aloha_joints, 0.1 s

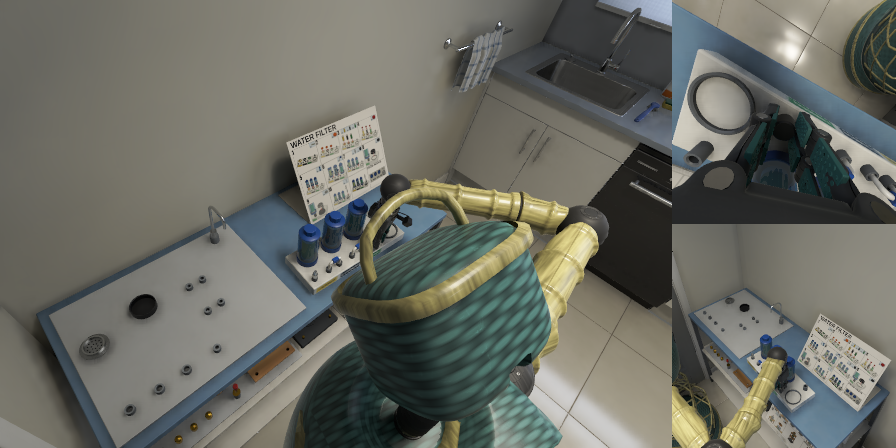R joints 95 75 78 123 86 80 -159, 599 -377 60, 6 3 -100, -46 89 0, 24. Torso joints 555. Camera -1 203 986, 56 -39 -73, -46 -88 11
[1.653, 1.307, 1.366, 2.147, 1.495, 1.392, -2.770, 0.22, 0.555]

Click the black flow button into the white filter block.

[1.653, 1.308, 1.367, 2.146, 1.496, 1.392, -2.772, 0.37, 0.555]
